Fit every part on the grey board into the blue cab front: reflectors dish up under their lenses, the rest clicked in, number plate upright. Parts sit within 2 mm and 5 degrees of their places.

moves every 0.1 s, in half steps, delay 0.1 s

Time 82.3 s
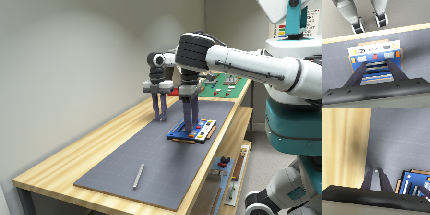C518 R492600510499600500590501457023e559542544 L523597473500600500457500410076e519518399

hold
hold
hold
hold
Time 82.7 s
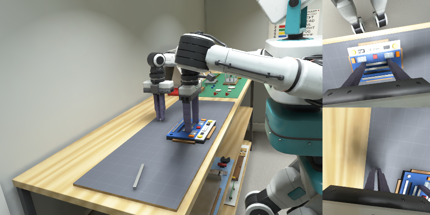C518 R492600510499600500590501457010e559542544 L523598473500600500457500410083e519518399

hold
R500478500 L500476500500498500540
R500456500e498472498 L498456496e508474494
R500456500 L487460480500498500500
R500470500 L473476459500496500500
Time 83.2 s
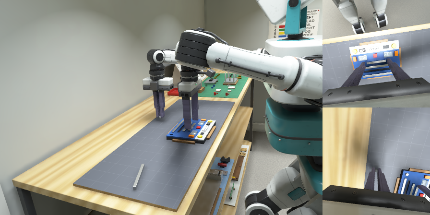C518 R492594510499600500590501457010e559538543 L523591473499600500458500409085e520514397

R500482498 L454490431500492498500
R500488500 L440498408500490500500
R500494500 L433502398498488500500e502506406
R502498496 L431500398498488500500e508506412
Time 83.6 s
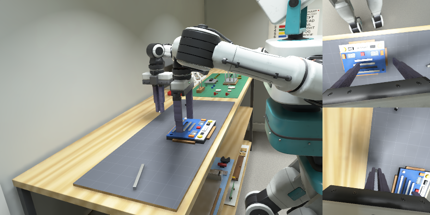C518 R492591510499600500590501457010e559537543 L514589459500600501463500407123e519515384

R505500476 L433498400500488500500e514506414
R511502446 L433500398500488500500
R516502410 L433502398498488500500
R521502383 L433502398498488500500
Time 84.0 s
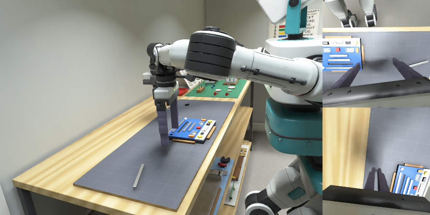C518 R494590502499600500590501457010e557537539 L497589433500600501472501404123e523518360

R523502371 L433504400498488500500
R523504371e472496433 L433508400498488500500e519512454
R521508383e478494437 L440514410498488502500
R518510404 L448518423500490502500
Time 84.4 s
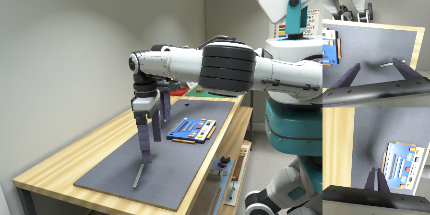C518 R498591478500600501590501457010e552537528 L485590414501600500480500402123e526521351

R512514432 L465522447500494500500
R507514458 L477520469498496502500
R503506480 L490512486
L498502496
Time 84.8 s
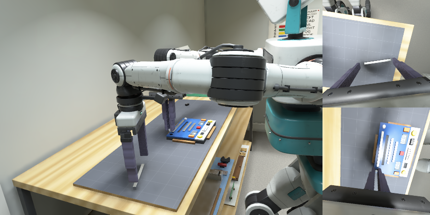C518 R502594461500600500590501457010e549538518 L476595401500600500486500401123e528524346

R500500500 L500500500
hold
hold
R502508502 L500506500
R502514502500498500500 L500510500
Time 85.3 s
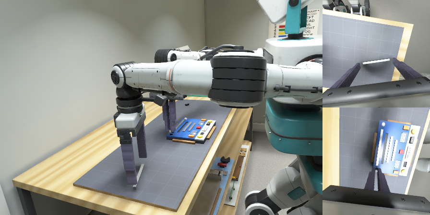C518 R502594461499600500590501457010e549539518 L476595400499600500486500401123e528524346

R502516502 L500514500
R500516500 L500516500
R500522500 L500516500
R500524500 L500514500
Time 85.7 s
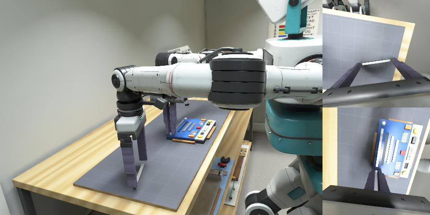C518 R502597461499600500591501458010e549540519 L476598400499600500486500401123e528526346

R500516500500500498500 L498510500500498498500
R500504500 L498508500
R500502500
hold
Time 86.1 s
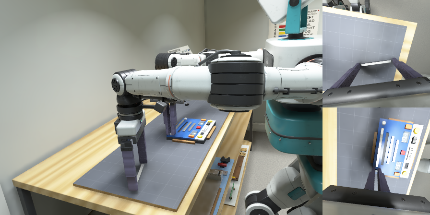C518 R502597461500600500591500458010e549540518 L476600400500600500487500401123e528526347

hold
hold
R500502500500500500510 L500500500500500500460
R500502500500500500508 L500500500500500500460
L500500500500500500460
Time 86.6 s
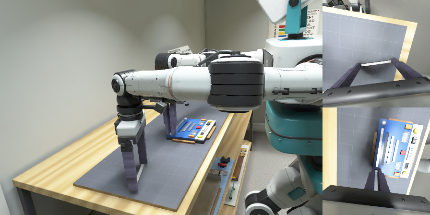C518 R502597461500600500591500458014e549540518 L476600400500600500487500401123e528526347

hold
L500500500500500500460
L500500500500500500490
L500500500500500500490
L500500500500500500490
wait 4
R500476500500500500504 L500478500
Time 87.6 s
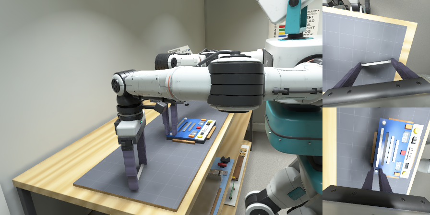C518 R502597461500600500591500458018e549540518 L476600400500600500487500401112e528526347

R500456504 L500456504500502500500
R507458524500502500500 L509456520
R513476550500506500500 L519468538500504500500
R520490584500510500500 L532476565500508500500
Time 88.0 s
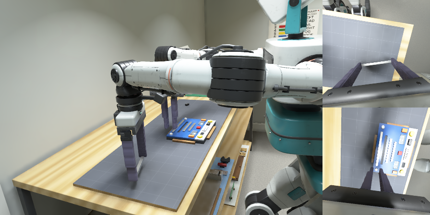C518 R503590465500600500590500457022e551537523 L477593403500600500486500401112e528523348

R529498607500512500500 L544482585500510500500
R533500619500512498500e547504603 L548490593500510500500e481480548
R533500621500512498500e559482603 L546498593500510498500
R533500619500514498500e562482592 L546500593502510498500
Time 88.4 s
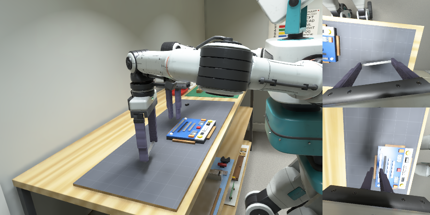C518 R509589488499600500586500449022e561537546 L486589422500600499478499402112e523519359

R533500619500514498500e566494582 L548500595502510500500
R533502619500512498500 L548502593500510500500
R531500621502512498500 L546500593500512500500
R531500621502514498500 L546500593502512500500
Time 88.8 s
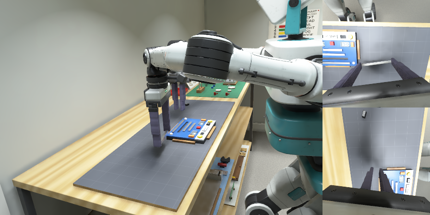C518 R515589511499600499581500442022e572537559 L496590440500600499472499404112e520518369

R531500619500514500500 L548500593502510500500
R531504619500512500500 L548502593502510500500e498490580
R531508619502512500500 L546506591502510500500
R529514607502512498500 L540510583502510500500
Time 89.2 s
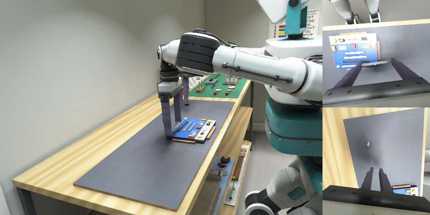C518 R522590538499600499575500434022e588538571 L506590460500600499464499407112e519517387

R524520589502510498500e546502519 L534516571500508500500
R516524564502508500500 L525516549500506500500
R509520540 L517514530
R506512518 L506508514
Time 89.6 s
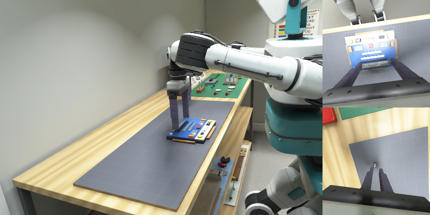C518 R527594558500600500570500428022e599539576 L514593476500600499458499409112e520518402

R502504506 L502504504502500500500
hold
hold
R498506498 L500506500
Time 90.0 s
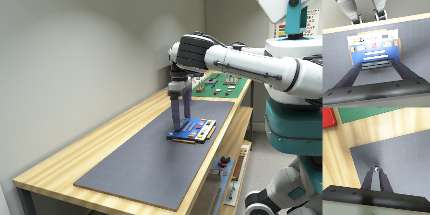C518 R528595560500600500569500428022e600540577 L515594478500600500458500409112e520519403

R498510498 L502514498
R498514498 L502516498
R500516500 L500514498
R500514500 L498520500
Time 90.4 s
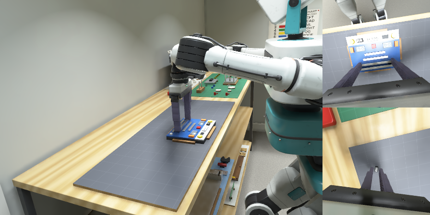C518 R527598560500600500569500428022e600541576 L515596477500600500458500409112e519520403

R500512500 L500524500
R500510500 L500516500
R498508502 L500504500
R498504500 L500500500
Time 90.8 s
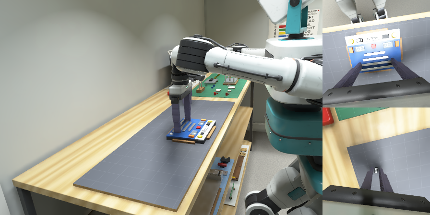C518 R528600560500600500569501428022e600542577 L515597477500600500458500409112e519520403

hold
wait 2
R500500500500500500478 L500500500500500500510
L500500500500500500507
hold
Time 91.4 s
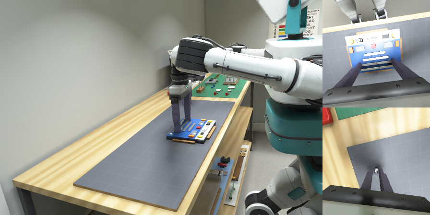C518 R527600560500600500569500428022e600542577 L515597477500600500458500409112e519520403

hold
hold
hold
hold
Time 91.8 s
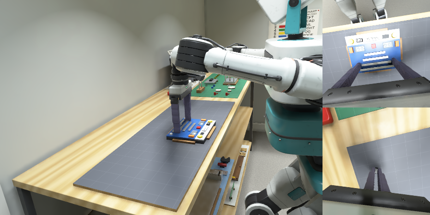C518 R527600560500600500569500428011e600542577 L515597477500600500458500409119e519520403

hold
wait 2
R500476500 L500476500
R500454496 L500456496
R501456476500498500500 L498462482
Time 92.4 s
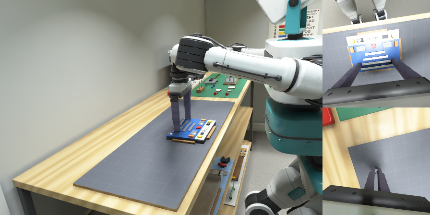C518 R527597560500600500569500428011e600541577 L515594478500600500458500409119e519520403

R501470450500494498500 L495482464
R500476414500490498500 L492492440e495488442
R501480386500488500500 L492498422e496488424
R503488374500488500500 L492500414
